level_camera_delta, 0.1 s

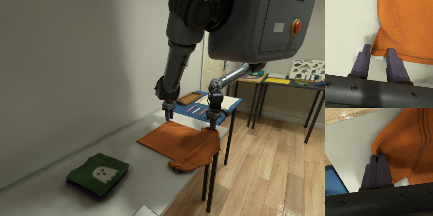R 310 531 883, 0 100 0, -67 0 -75, 3. L 37 514 1005, 0 100 0, -63 0 -77, 32. Base. Camera 1393, -1 40 92, 100 3 0

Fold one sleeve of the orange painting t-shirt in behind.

R500500500500500500497 L500504500 B500500500
